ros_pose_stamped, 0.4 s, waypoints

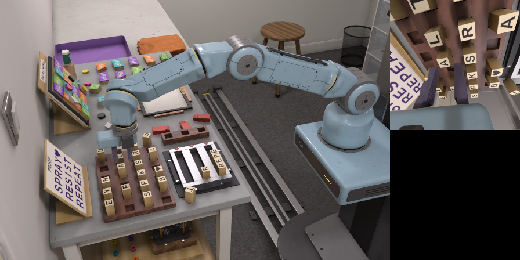R 762 12 63, 4 0 -100, -100 -3 -4, 28. Base. Camera 780 939 794, -18 -79 -58, -97 25 -3
pose: {position: {x: 0.7616, y: 0.0118, z: 0.0635}, orientation: {x: -0.716, y: 0.698, z: -0.015, w: 0.015}}
gripper: {position: 0.0285}
base: {forward: 0.0000, left: 0.0000, turn_left: 0.000}

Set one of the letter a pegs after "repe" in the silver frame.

pose: {position: {x: 0.7705, y: 0.0109, z: 0.0585}, orientation: {x: -0.715, y: 0.699, z: -0.016, w: 0.020}}
base: {forward: 0.0001, left: -0.0001, turn_left: 0.000}
